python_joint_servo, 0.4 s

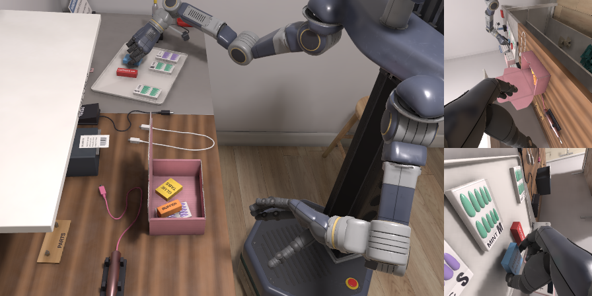R joints 60 61 -15 37 63 -80 -127, 558 -614 30, 56 -30 -77, 47 88 0, 25, tips 15 18 124, 15 73 125, 7 44 70, -10 40 63, -21 39 56. L joints 62 43 -20 98 88 -104 -112, 477 331 185, 83 -15 -53, 17 99 0, 96, tips 15 12 123, 21 -106 124, 4 -106 125, -13 -107 122, -28 -104 102. Torso joints 464. Base. Camera 802 763 904, -31 -66 -68, -94 34 10
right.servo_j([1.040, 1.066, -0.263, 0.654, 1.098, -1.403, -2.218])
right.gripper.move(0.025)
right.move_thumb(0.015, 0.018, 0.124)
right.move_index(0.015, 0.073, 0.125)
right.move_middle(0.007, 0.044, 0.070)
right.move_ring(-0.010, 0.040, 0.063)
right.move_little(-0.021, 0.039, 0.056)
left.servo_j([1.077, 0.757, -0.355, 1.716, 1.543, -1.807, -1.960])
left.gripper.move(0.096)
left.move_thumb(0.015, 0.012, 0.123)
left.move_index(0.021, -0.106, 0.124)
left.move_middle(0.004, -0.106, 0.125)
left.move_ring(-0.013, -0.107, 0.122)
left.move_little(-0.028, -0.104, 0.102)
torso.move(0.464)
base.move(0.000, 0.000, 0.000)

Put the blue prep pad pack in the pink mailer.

right.servo_j([1.043, 0.879, -0.335, 1.116, 1.061, -1.461, -1.925])
right.gripper.move(0.011)
right.move_thumb(0.016, 0.030, 0.122)
right.move_index(0.016, 0.060, 0.122)
right.move_middle(0.007, 0.044, 0.066)
right.move_ring(-0.010, 0.040, 0.058)
right.move_little(-0.021, 0.040, 0.053)
left.servo_j([1.077, 0.758, -0.355, 1.717, 1.543, -1.807, -1.958])
